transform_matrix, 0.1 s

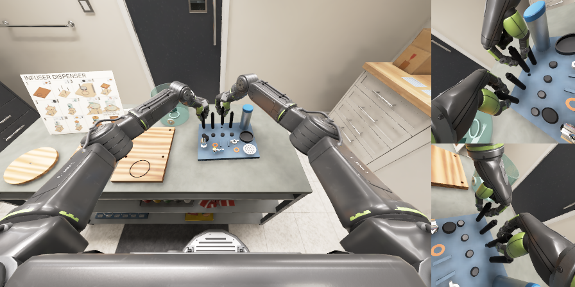R 675 -34 123, 0 0 -100, 73 68 0, 10, tips 15 33 124, 24 57 125, 7 58 125, -10 40 58, -21 40 53. L 673 67 99, 0 1 -100, -84 55 0, 11, tips 15 -32 124, 24 -57 125, 6 -58 125, -10 -40 59, -21 -40 53. Base. Head 0 52. Camera 102 1 602, 62 0 -79, 0 -100 0
right matrix: -0.681 0.733 -0.002 0.675 0.733 0.681 0.001 -0.034 0.002 -0.001 -1.000 0.123; gripper: 0.010; thumb: 0.015 0.033 0.124; index: 0.024 0.057 0.125; middle: 0.007 0.058 0.125; ring: -0.010 0.040 0.058; little: -0.021 0.040 0.053
left matrix: -0.546 -0.838 0.004 0.673 -0.838 0.546 0.005 0.067 -0.007 0.000 -1.000 0.099; gripper: 0.011; thumb: 0.015 -0.032 0.124; index: 0.024 -0.057 0.125; middle: 0.006 -0.058 0.125; ring: -0.010 -0.040 0.059; little: -0.021 -0.040 0.053
base: 0.000 0.000 0.000
head: 0.001 0.899

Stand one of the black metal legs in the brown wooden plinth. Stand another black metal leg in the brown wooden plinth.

right matrix: -0.506 0.863 -0.003 0.669 0.863 0.506 0.001 -0.042 0.003 -0.002 -1.000 0.141; gripper: 0.000; thumb: 0.016 0.044 0.121; index: 0.023 0.052 0.123; middle: 0.006 0.053 0.123; ring: -0.010 0.041 0.057; little: -0.021 0.040 0.052
left matrix: -0.545 -0.838 0.004 0.672 -0.838 0.545 0.006 0.067 -0.007 0.000 -1.000 0.109; gripper: 0.000; thumb: 0.016 -0.040 0.122; index: 0.023 -0.054 0.124; middle: 0.006 -0.054 0.123; ring: -0.010 -0.041 0.057; little: -0.021 -0.040 0.052
head: 0.000 0.898
